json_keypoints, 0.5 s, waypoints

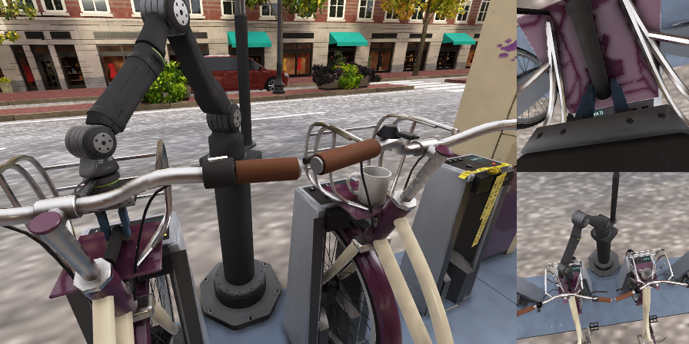R 592 57 68, 6 6 -100, 70 -71 0, 29. Camera 871 581 431, -82 -41 -40, -44 90 -3
{"arm": {"points": [585.4, 50.0, 187.7, 575.0, 74.3, 68.2, 609.4, 39.7, 68.1]}}

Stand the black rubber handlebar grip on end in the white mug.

{"arm": {"points": [598.1, 58.6, 204.7, 593.6, 86.6, 85.8, 626.5, 53.7, 86.0]}}
